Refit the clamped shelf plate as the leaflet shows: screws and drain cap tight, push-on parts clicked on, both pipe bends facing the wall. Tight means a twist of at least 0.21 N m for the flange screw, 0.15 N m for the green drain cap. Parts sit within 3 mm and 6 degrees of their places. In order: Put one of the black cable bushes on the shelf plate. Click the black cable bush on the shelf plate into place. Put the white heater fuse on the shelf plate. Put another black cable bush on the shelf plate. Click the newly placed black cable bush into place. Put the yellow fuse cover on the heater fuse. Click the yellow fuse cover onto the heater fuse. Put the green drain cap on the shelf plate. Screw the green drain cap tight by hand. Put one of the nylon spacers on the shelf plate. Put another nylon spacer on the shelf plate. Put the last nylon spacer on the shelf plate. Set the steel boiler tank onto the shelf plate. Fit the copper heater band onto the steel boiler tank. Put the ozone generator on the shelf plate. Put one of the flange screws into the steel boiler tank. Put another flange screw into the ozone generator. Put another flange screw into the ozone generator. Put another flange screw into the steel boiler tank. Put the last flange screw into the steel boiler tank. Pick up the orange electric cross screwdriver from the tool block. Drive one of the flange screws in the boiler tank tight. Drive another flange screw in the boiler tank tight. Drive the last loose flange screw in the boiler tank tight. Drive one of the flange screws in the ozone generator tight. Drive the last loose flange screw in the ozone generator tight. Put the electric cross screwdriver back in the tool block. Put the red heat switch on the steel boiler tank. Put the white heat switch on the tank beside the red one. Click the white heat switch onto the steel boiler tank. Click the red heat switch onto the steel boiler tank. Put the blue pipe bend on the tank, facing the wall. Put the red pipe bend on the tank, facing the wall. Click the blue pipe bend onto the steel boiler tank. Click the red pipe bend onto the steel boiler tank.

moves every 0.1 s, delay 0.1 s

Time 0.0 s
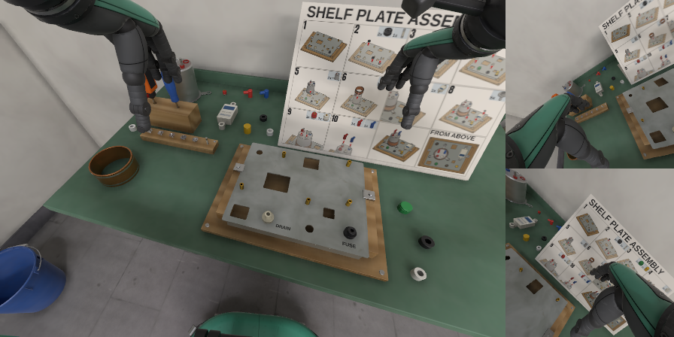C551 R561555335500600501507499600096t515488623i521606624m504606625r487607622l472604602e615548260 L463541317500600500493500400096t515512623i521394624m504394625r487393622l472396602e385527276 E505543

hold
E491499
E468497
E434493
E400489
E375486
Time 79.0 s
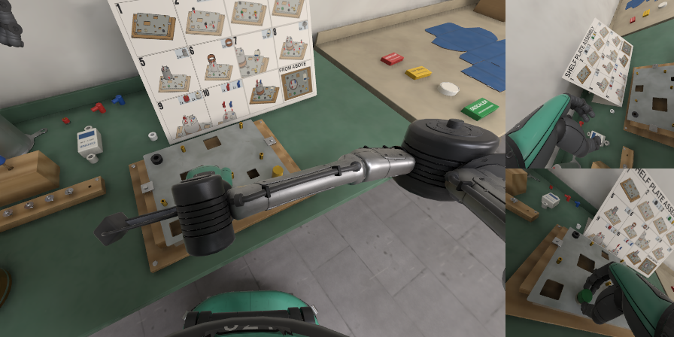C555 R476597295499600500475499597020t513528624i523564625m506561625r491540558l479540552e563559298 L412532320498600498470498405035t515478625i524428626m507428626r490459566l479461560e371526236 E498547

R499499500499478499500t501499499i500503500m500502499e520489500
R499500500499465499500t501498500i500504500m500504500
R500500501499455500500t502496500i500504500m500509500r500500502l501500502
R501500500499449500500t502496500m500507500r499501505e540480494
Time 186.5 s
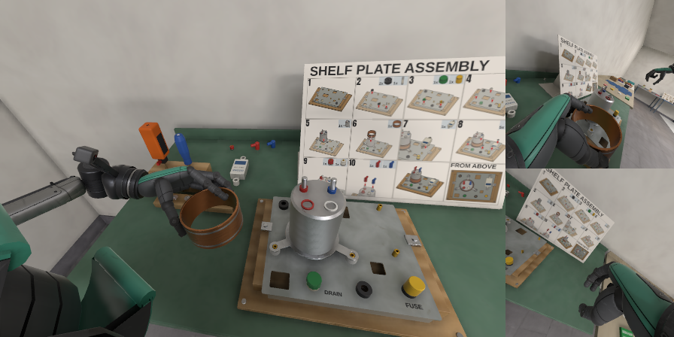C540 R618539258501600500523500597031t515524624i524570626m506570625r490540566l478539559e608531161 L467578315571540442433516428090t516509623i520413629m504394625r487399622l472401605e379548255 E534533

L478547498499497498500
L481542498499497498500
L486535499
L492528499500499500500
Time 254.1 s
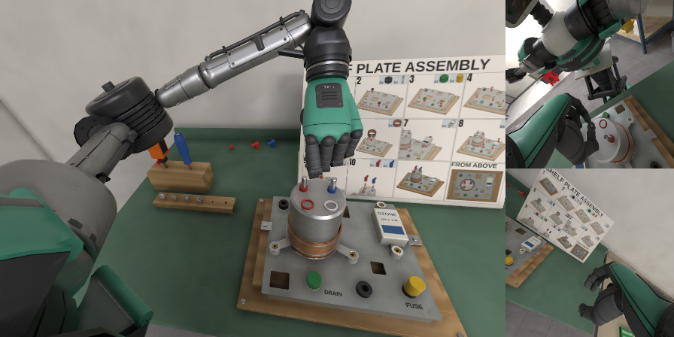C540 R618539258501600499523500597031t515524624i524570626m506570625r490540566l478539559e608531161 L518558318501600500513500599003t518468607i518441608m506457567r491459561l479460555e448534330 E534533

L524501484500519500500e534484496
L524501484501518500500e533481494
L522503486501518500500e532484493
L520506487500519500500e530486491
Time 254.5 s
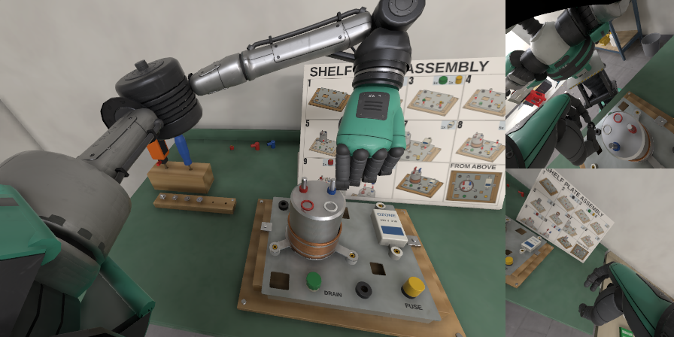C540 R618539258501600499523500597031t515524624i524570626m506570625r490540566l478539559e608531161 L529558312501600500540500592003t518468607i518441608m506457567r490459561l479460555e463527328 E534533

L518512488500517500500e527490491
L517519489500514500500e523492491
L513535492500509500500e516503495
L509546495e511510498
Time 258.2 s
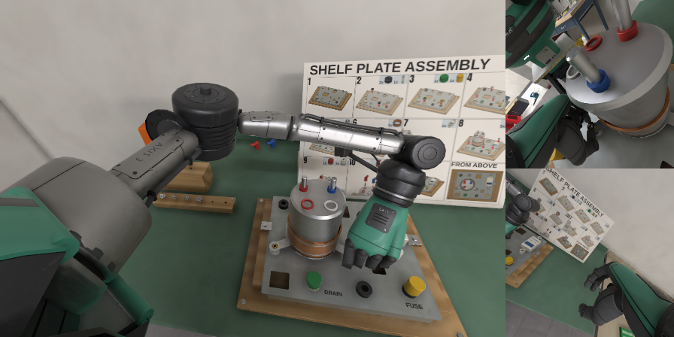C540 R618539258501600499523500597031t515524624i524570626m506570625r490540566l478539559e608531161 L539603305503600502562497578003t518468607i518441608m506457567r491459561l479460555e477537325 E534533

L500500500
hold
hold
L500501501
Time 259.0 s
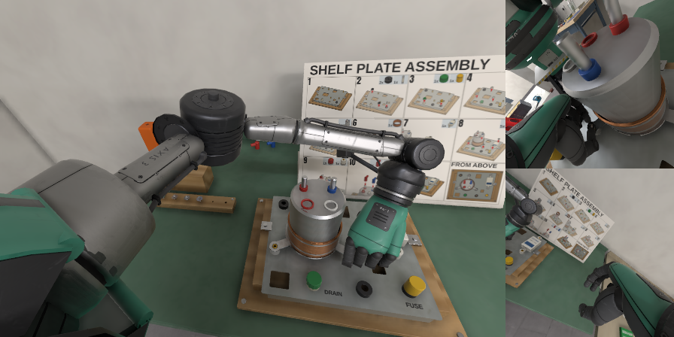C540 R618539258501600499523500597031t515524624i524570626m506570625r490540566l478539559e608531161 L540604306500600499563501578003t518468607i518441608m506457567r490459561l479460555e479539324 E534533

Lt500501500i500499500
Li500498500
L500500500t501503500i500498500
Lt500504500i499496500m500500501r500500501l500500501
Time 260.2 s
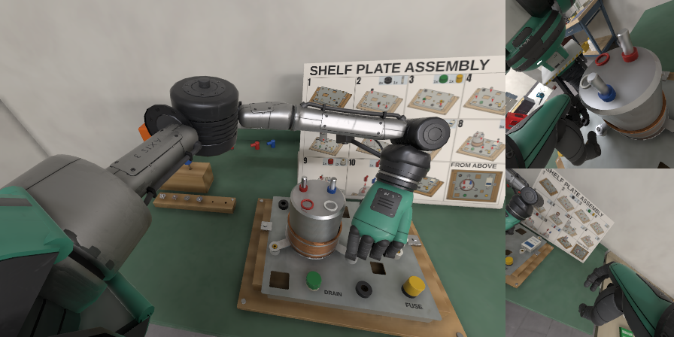C540 R618539258501600500523500597031t515524624i524570626m506570625r490540566l478539559e608531162 L540595307501600499558500582014t518474606i517432607m506457574r491460565l478460559e477534325 E534533

L500494515500482500500
L501496515500481500500
L500496515500481500500e487498504
L500496515500481500500e486497504
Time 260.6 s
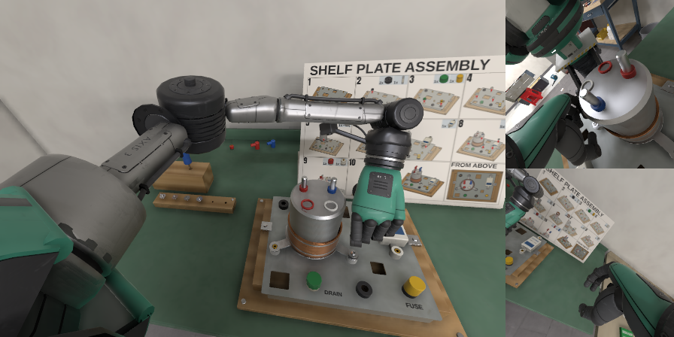C540 R618539258501600499523500597031t515524624i524570626m506570625r490540566l478539559e608531161 L540593313501600499535501594015t518475606i517432607m506457574r491460565l478461560e472534326 E534533

L500496515500481500500e486498504
L500496515500481500500e484499503
L500495514500481499500e484497503
L500496514500481499500
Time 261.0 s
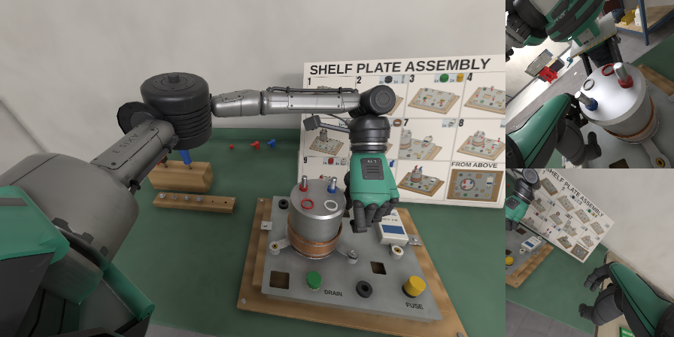C540 R618539258501600500523500597031t515524624i524570626m506570625r490540566l478539559e608531161 L540591319501600499507501600015t518475606i517432607m506457574r491460565l478461560e466533328 E534533

L499497514500481500500
L499497514500481500500
L498497514500481500500
L497497514500481500500
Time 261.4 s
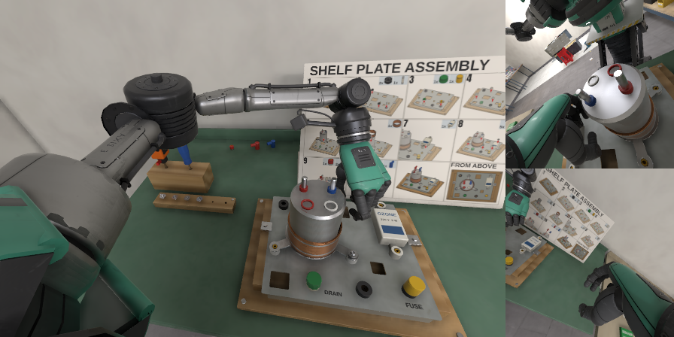C540 R618539258501600499523500597031t515524624i524570626m506570625r490540566l478539559e608531161 L539590325501600499479501598015t518475606i517432607m506457574r491460565l478461560e460533329 E534533

L496497513500481500500e481496501
L496497513500481499500e481495501
L495497513500481499500
L495497512500481500500
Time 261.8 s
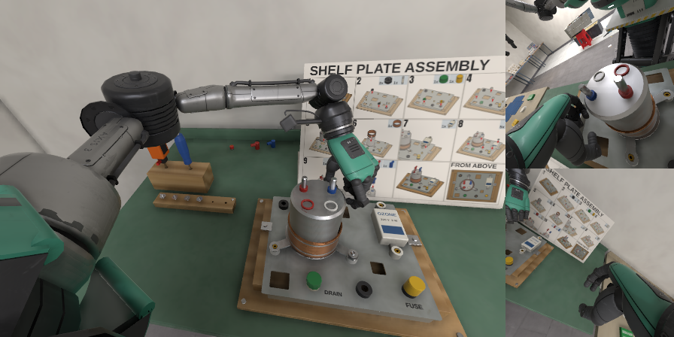C540 R618539258501600499523500597031t515524624i524570626m506570625r490540566l478539559e608531161 L538588331501600499452501588015t518475606i517432607m506457574r491460565l478461560e452532330 E534533

L494497512500481500500
L493498512500481500500
L492499512500481500500
L491499511500481500500e479494497
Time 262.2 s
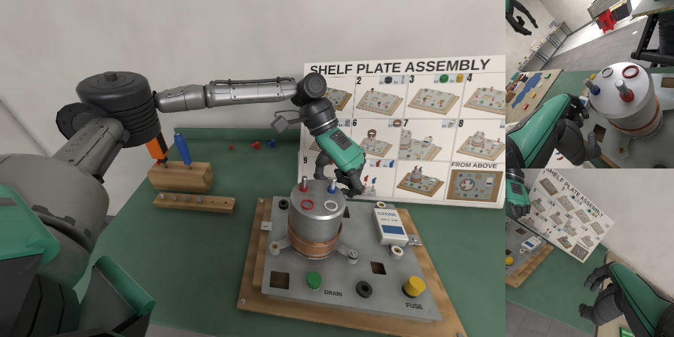C540 R618539258501600500523500597031t515524624i524570626m506570625r490540566l478539559e608531161 L535587336501600499430501571015t518475606i517432607m506457574r491460565l478461560e444531329 E534533

L491499511501481500500
L490498510500481500500
L490499510500481500500
L489499510500481500500
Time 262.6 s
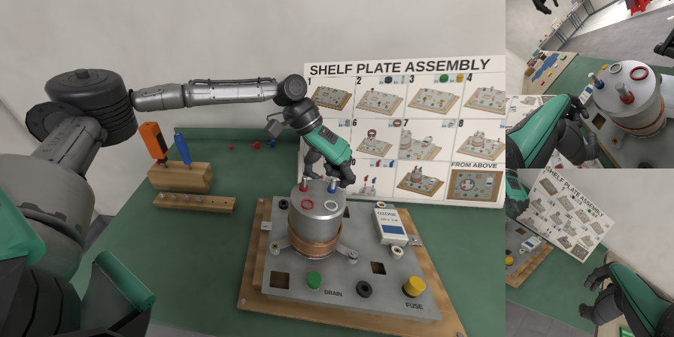C540 R618539258501600499523500597031t515524624i524570626m506570625r490540566l478539559e608531161 L531587340501600499413501549015t518475606i517432607m506457574r491460565l478461560e435529328 E534533

L489499510500481500500
L488499510500481500500
L488500509500481500500
L488500509501481500500e483494493
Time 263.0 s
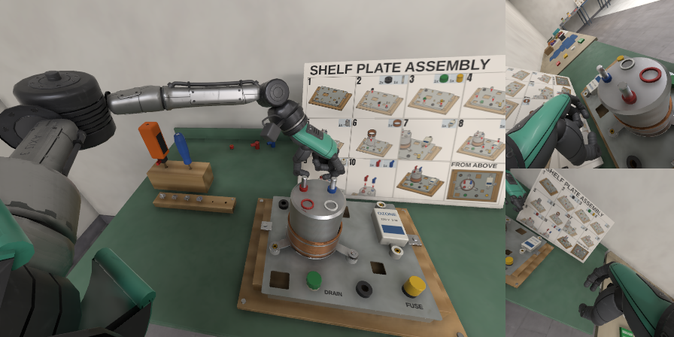C540 R618539258501600499523500597031t515524624i524570626m506570625r490540566l478539559e608531161 L526587345501600500403501522015t518475606i517432607m506457574r491460565l478461560e427528325 E534533

L488500509501481500500
L488499510500481500500
L487500510500481500500
L488500510500481500500
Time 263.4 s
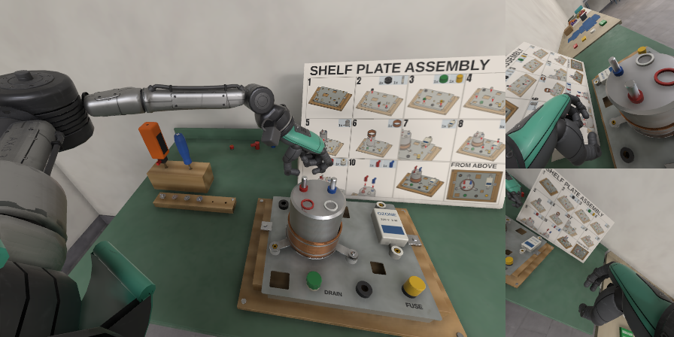C540 R618539258501600500523500597031t515524624i524570626m506570625r490540566l478539559e608531162 L521587349501600500400501494015t518475606i517432607m506457574r491460565l478461560e420527322 E534533

L488499509500481500500
L488500509500481500500
L488499509500481500500
L488500509500481500500
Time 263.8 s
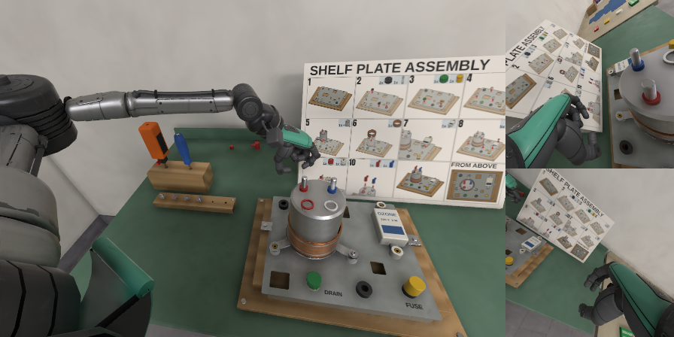C540 R618539258501600499523500597031t515524624i524570626m506570625r490540566l478539559e608531161 L516587353501600500406501467015t518475606i517432607m506457574r491460565l478461560e415527319 E534533

L488500509500481500500e493499496
L488500510500481500500e495497497
L488499510500481500500
L488499509500481500500
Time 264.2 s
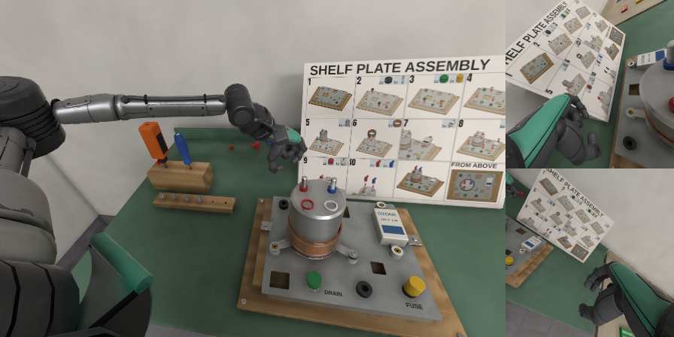C540 R618539258501600499523500597031t515524624i524570626m506570625r490540566l478539559e608531161 L511587357501600500419501442015t518475606i517432607m506457574r491460565l478461560e411527317 E534533

L488500509500481500500
L488500509500481501500
L488500509500480501500
L488499509500480500500
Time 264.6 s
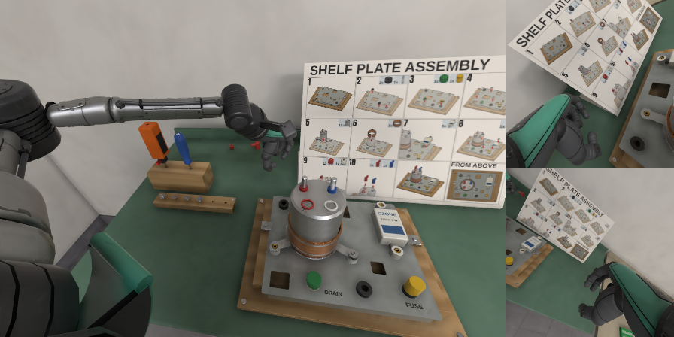C540 R618539258501600499523500597031t515524624i524570626m506570625r490540566l478539559e608531161 L505587361500600500438500422015t518475606i517432607m506457574r491460565l478461560e410527316 E534533

L488499509500481500500
L488500509500481500500
L488500509500481500500
L488500510500481500500e505496504
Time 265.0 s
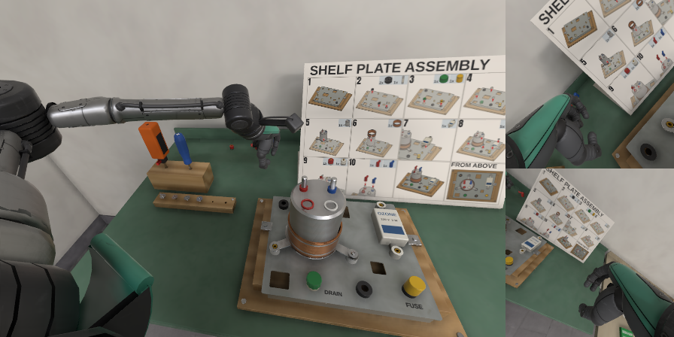C540 R618539258501600500523500597031t515524624i524570626m506570625r490540566l478539559e608531161 L500587364501600500463500407015t518475606i517432607m506457574r491460565l478461560e410528316 E534533

L488500510500481501500e506494503
L489499509500481501500
L489499509500481500500
L488500509500481500500
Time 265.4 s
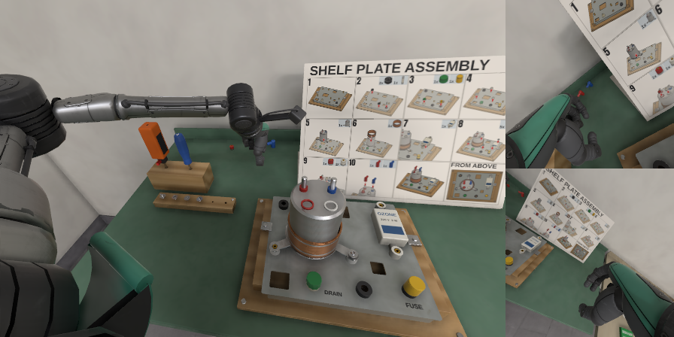C540 R618539258501600500523500597031t515524624i524570626m506570625r490540566l478539559e608531161 L495588368501600499490499400015t518475606i517432607m506457574r491460565l478461560e412526318 E534533

L488500509500481500500
L488500509500481501500
L488500509500481501500
L490501509500481500500
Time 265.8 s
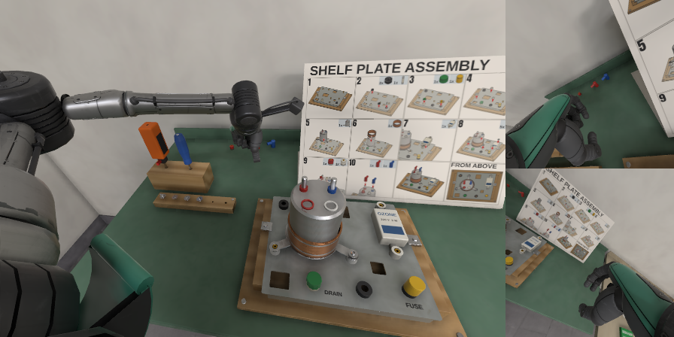C540 R618539258501600499523500597031t515524624i524570626m506570625r490540566l478539559e608531161 L490588372500600499518499402015t518475606i517432607m506457574r491460565l478461560e414526319 E534533

L490502508500482500500e510495506
L491507507500485500500
L492511506500489500500
L495515504500494500500
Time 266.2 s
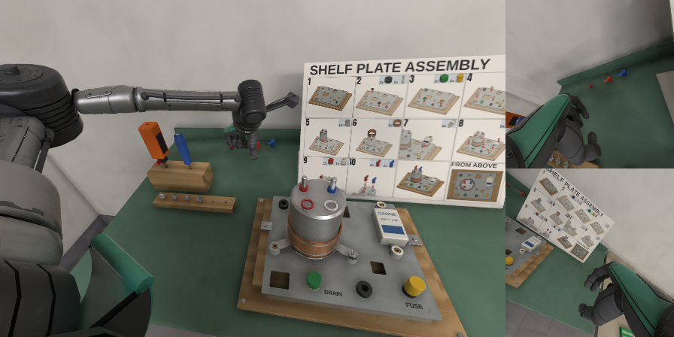C540 R618539258501600499524500597031t515524624i524570626m506570625r490540566l478539559e608531161 L486590375501600499542499409015t518475606i517432607m506457574r491460565l478461560e418524321 E534533

L498515502
L499510500
hold
L500500499
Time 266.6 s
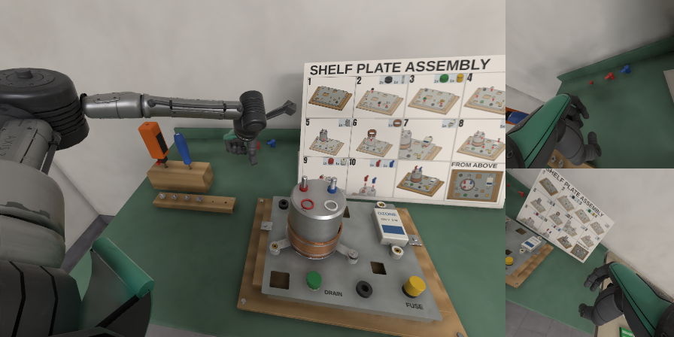C540 R618539258501600499523500597031t515524624i524570626m506570625r490540566l478539559e608531161 L485595376501600499545499411015t518475606i517432607m506457574r491460565l478461560e419526322 E534533

hold
R500499500 L500499500
R499494499e500495499 L501494500e498506500
R499485499e499488499 L501485499e496509498
R499477499501500500500e499482500 L500477499e495508496
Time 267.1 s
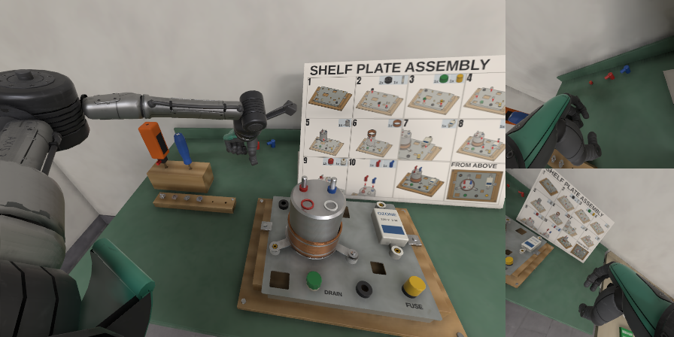C540 R618539258501600499523500597031t515524624i524570626m506570625r490540566l478539559e608531162 L485594376501600499545499410015t518475606i517432607m506457574r491460565l478461560e419528322 E534533

R499476499e500482502 L500475499e497504496
R500481499e500485502 L500481499e499500496
R500485500e500488502 L500485500e500497496
R501484500e501488503 L501484500e500497496
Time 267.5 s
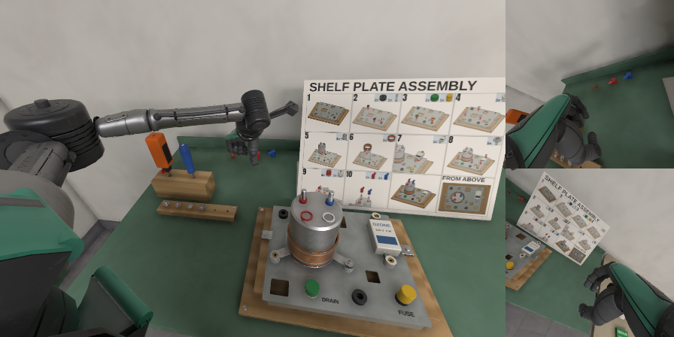C539 R620537260501600500524499597031t515524624i524570626m506570625r490540566l478539559e610532165 L487592379501600500545499410015t518475606i517432607m506457574r491460565l478461560e420537324 E534533

R500484500e500487503 L501484500e501496496
R500482500e501486504 L500483500e502498495
R500485501e500483502 L500485500e502499494
R501491501499500500500e499487500 L500492499e503506494
